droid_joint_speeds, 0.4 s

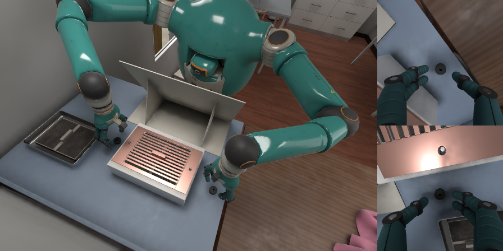R joints 117 59 -96 92 -79 74 -120, 550 -166 51, -1 -1 -100, 100 -7 -1, 45, tips 0 -32 145, 12 31 146, -12 31 147. L joints 90 65 -59 94 -95 91 103, 546 235 50, 0 -1 -100, 59 81 -1, 45, tips 0 32 146, 12 -30 147, -12 -31 147. Torso joints 392. Base. Camera 779 188 606, -58 -20 -79, -44 89 10

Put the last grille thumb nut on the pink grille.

[-0.05, -0.03, -0.08, 0.02, -0.05, -0.12, 0.03, 0.72, 0.000, 0.012, 0.000, 0.000, -0.012, 0.000, 0.000, -0.011, 0.000, -0.04, -0.03, -0.10, -0.06, -0.04, -0.12, -0.04, 0.72, 0.000, -0.013, 0.000, 0.000, 0.015, 0.000, 0.000, 0.012, 0.000, 0.000, 0.000, 0.000, 0.000]
